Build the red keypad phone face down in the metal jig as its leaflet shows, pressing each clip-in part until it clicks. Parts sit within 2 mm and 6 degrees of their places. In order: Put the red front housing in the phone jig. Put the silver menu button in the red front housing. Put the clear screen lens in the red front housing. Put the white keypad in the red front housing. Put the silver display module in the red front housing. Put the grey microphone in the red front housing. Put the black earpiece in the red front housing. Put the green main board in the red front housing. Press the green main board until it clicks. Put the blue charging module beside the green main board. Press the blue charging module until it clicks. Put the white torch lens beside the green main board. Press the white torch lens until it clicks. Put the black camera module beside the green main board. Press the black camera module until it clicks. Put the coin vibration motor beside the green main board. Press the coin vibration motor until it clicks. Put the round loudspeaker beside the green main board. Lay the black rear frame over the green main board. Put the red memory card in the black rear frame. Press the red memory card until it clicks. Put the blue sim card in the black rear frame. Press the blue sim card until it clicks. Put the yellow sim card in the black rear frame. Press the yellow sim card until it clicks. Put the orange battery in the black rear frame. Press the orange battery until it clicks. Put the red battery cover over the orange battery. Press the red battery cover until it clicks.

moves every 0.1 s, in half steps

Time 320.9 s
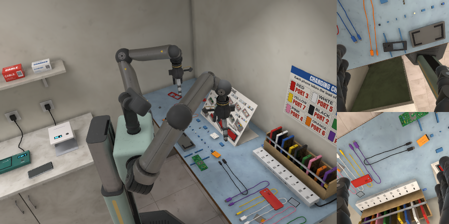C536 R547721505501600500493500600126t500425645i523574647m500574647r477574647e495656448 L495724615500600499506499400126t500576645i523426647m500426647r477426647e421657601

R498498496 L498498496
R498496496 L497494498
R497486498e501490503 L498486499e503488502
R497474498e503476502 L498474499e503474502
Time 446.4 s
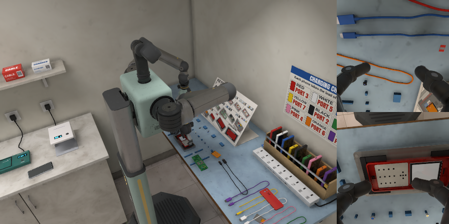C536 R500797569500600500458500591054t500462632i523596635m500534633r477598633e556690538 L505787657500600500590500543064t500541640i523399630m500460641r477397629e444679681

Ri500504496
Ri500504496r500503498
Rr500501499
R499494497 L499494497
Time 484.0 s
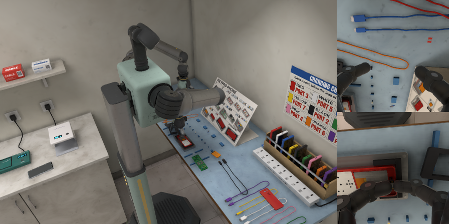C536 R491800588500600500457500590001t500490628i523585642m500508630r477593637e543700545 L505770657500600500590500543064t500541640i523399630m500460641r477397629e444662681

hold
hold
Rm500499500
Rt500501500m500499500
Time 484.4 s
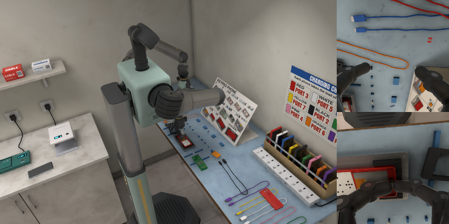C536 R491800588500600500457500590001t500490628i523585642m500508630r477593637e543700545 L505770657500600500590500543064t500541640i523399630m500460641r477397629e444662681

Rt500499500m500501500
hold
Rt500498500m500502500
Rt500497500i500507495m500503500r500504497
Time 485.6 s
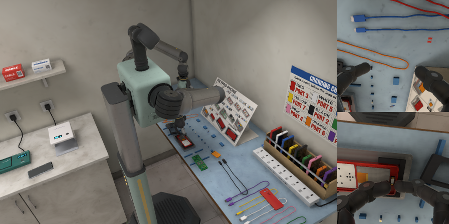C536 R491798587500600500437500577004t500488628i523601630m500510630r477602630e543698545 L505770657500600500590500543064t500541640i523399630m500460641r477397629e444662681

R499494497500428500500t500505498i500497503m500493497r500497502e499468515
R500496496500424500500t500501500i500501499m500499500r500500499
R499496497500424500500t500503498i500498502m500495497r500498502
R500496496500426500500t500499501i500501499m500503502r500503498e498486508
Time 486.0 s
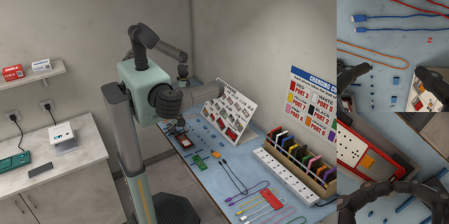C536 R491798587501600500405501530000t500490627i523599633m500506628r477601630e543692549 L505770657500600500590500543064t500541640i523399630m500460641r477397629e444662681

R500494496502424501500i500504496e503496499
R500496496501424503500i500504496
R499496497500426500500t500499501i500504496e501502498
R499496497500430500500
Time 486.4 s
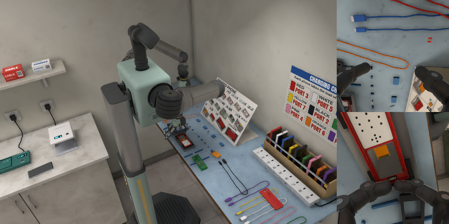C536 R491797587500600500404500473002t500489628i523599632m500509630r477603629e543691549 L505770657500600500590500543064t500541640i523399630m500460641r477397629e444662681

R499496497500446500500
R499496497500476500500
R497500496502494501500
R499500497
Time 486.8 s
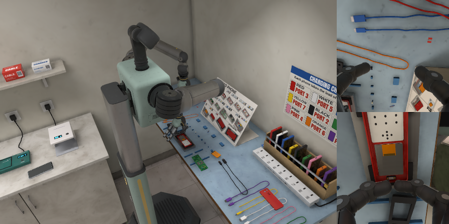C536 R491797587500600500410500456003t500489629i523599632m500509630r477603629e543690549 L504770657500600500590500543064t500541640i523399630m500460641r477397629e444662681

hold
hold
hold
R502508496
R502518496
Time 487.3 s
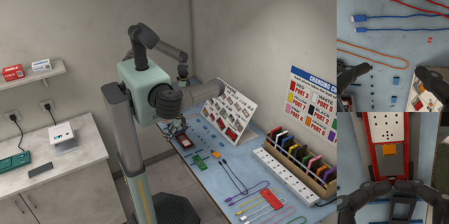C536 R491797587500600500410500457003t500489629i523599632m500509630r477603629e543690549 L505770657500600500590500543064t500541640i523399630m500460641r477397629e444662681

R502516496e499522493
R499510497e497524494
R499508497e498524492
R499508497e498522492
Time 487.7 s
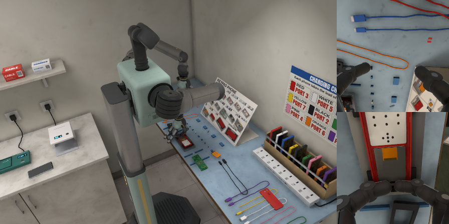C536 R491801587500600500410500457003t500489629i523599632m500509630r477603629e543695547 L505770657500600500590500543064t500541640i523399630m500460641r477397629e444662681

Re497512496
R499504497
hold
Rm500501501
Rt500499502
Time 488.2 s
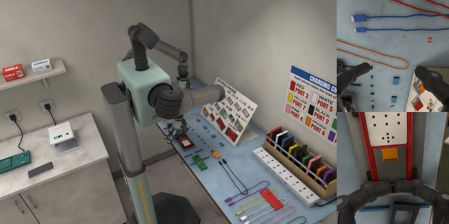C536 R491801587500600500410500457002t500490628i523599632m500509630r477603629e543696546 L505770657500600500590500543064t500541640i523399630m500460641r477397629e444662681

R499490497
R499472497m500501502
R499470497m500500501
Rt500500499
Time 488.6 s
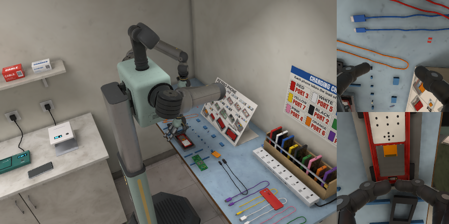C536 R491797587500600500410500457004t500488630i523599632m500510631r477603629e544694546 L505770657500600500590500543064t500541640i523399630m500460641r477397629e444662681

R499496497m500499499
hold
hold
R501498494m500501500
R510498473t500496500m500504500
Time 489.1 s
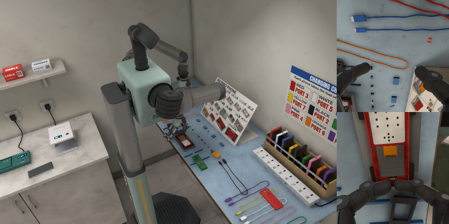C536 R492796586500600500410500457003t500489629i523599632m500510631r477603629e545694546 L505770657500600500590500543064t500541640i523399630m500460641r477397629e444662681

R522496446502500501500t500493500m500508500
R535494417505500503500t500489501m500510500
R543494398506500506500t500488501m500512500
R547494387506500506500t500488500m500511500
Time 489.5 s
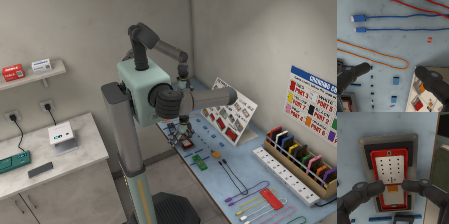C536 R499796570498600503410499457021t500480629i523599632m500519631r477603629e556693532 L505770657500600500590500543064t500541640i523399630m500460641r477397629e444662681

R549494383504500505500e562482379
R547496387504498505500e552480369
R546496389506498506500e543480348
R548500389506500506500e529476336
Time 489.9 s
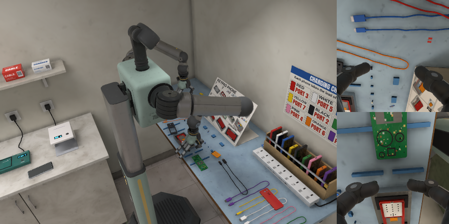C536 R511795542494600508410498456037t500472628i523599632m500526631r477603629e568689502 L504770657500600500590500543064t500541640i523399630m500460641r477397629e444662681

R545504395504500505500e510482333
R536508415504500505500e489498347
R526512439e477516374
R513510466e481518426
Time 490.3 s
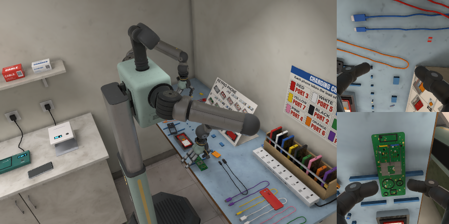C536 R518797525491599510410496456038t500471629i523599632m500527631r477603629e566688469 L505770657500600500590500543064t500541640i523399630m500460641r477397629e444662681

R504504488500498500500e493504478
hold
R497498501500500500500
hold
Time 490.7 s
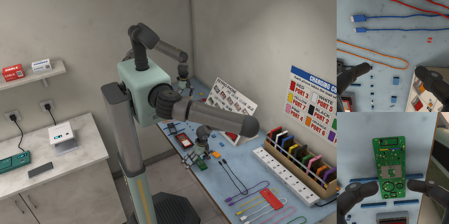C536 R518797525491599510411496455038t500471629i523599632m500527631r477603629e565689466 L505770657500600500590500543064t500541640i523399630m500460641r477397629e444662681

hold
R499514497500502496500e493522496
R499526497500504491500e487538491
R498526499e489532494
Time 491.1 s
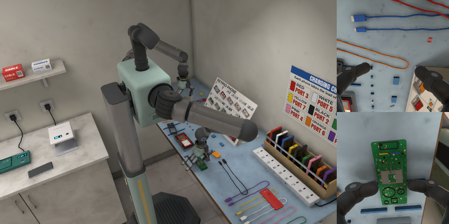C536 R518801525494599510410499457038t500471629i523599632m500527631r477603629e564693465 L505770657500600500590500543064t500541640i523399630m500460641r477397629e444662681

R498520499
R500516500
R500514500
hold
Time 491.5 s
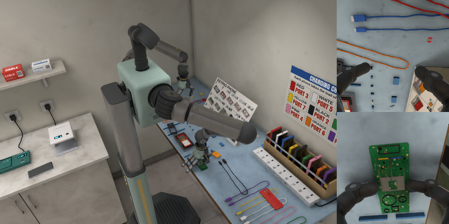C536 R519804525495599510410499457038t500471628i523599632m500527630r477603629e563696464 L505770657500600500590500543064t500541640i523399630m500460641r477397629e444662681

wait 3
R498502499
R498504499t500500501
hold
Rm500500501
hold
hold
Rt500504501i500504497m500497501
Rt500505501m500496501
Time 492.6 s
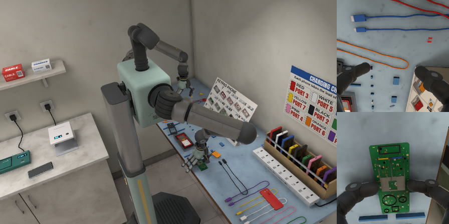C536 R519804525495599510410500457036t500472629i523600631m500526630r477603629e563696464 L505770657500600500590500543064t500541640i523399630m500460641r477397629e444662681

hold
Rm500495500
Rt500503500m500495500
Rm500495500
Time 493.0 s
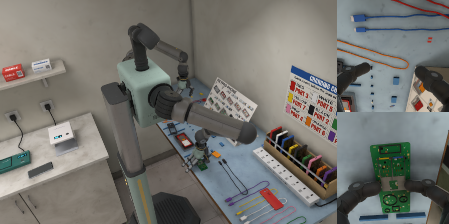C536 R519804525495599510410500457030t500475629i523603629m500523630r477603629e563696464 L505770657500600500590500543064t500541640i523399630m500460641r477397629e444662681

R496504498500500500500t500503500m500500501
Rt500503500
Rt500504500m500501500
R496502498t500499500m500499500
R496502498t500500499i500497503m500496499r500498502
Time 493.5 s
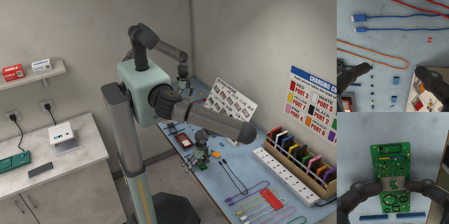C536 R519804525495599510410500457028t500477629i523603629m500523630r477603629e563696464 L505770657500600500590500543064t500541640i523399630m500460641r477397629e444662681

Ri500495504r500496504
R497500496t500501500i500495505r500495504
Rr500495504
R498496499i500495504
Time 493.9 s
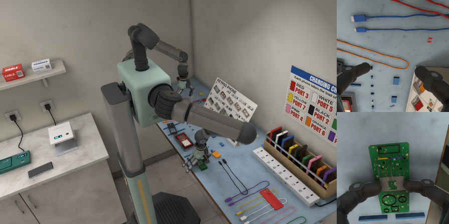C536 R519804525495599510410500457028t500476628i523598633m500521630r477598633e563696464 L505770657500600500590500543064t500541640i523399630m500460641r477397629e444662681

R499490497r500495503
R499482497
R499476497t500502499r500495503
R499478497
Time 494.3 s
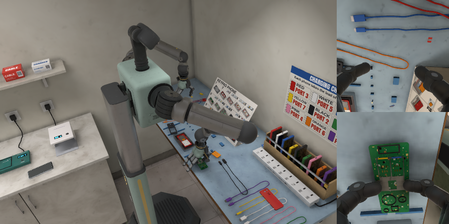C536 R519801525495599510410500457028t500476629i523594636m500521630r477593637e563695464 L505770657500600500590500543064t500541640i523399630m500460641r477397629e444662681

hold
hold
hold
hold
R488490523498500499500
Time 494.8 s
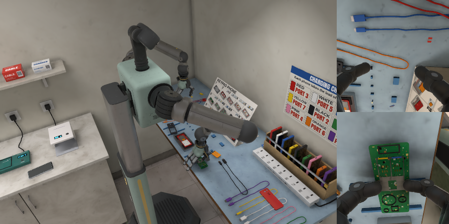C536 R519800525495599510410500457028t500476629i523594636m500521630r477591637e564694464 L505770657500600500590500543064t500541640i523399630m500460641r477397629e444662681

R476482549496500498500
R465482579495500497500e518514637
R457486602493500496500e506516671
R450488610493500496500e486514679
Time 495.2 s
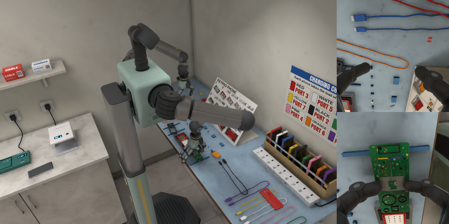C536 R512796541497600507410500457028t500476629i523594636m500521630r477591637e566697491 L505770657500600500590500543064t500541640i523399630m500460641r477397629e444662681

R447492612493500496500e469512667
R447496612493500496500e457492665
R452502602493500496500e449484643
R461508581495500497500e451496601
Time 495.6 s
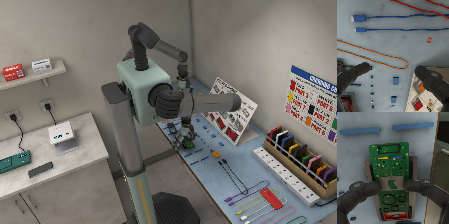C536 R501796566499600501410500457028t500476629i523594636m500521630r477591637e557697526 L504770657500600500590500543064t500541640i523399630m500460641r477397629e444662681

R472514557496500498500
R487510529
hold
hold
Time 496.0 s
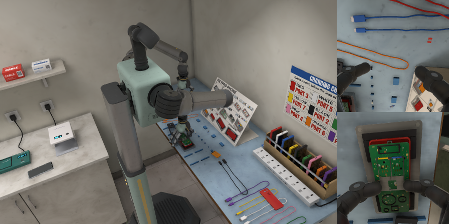C536 R497798574500600499410500457028t500476629i523594636m500521630r477591637e552698535 L505770657500600500590500543064t500541640i523399630m500460641r477397629e444662681

hold
hold
hold
R497504496
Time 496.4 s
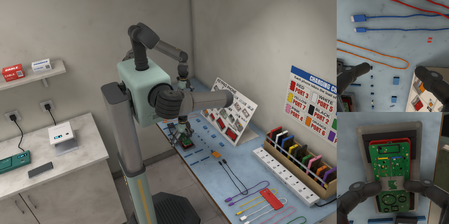C536 R497798574500600500410500457028t500476629i523594636m500521630r477591637e552698535 L505770657500600500590500543064t500541640i523399630m500460641r477397629e444662681

R498508495
R500510496
R499508497
hold
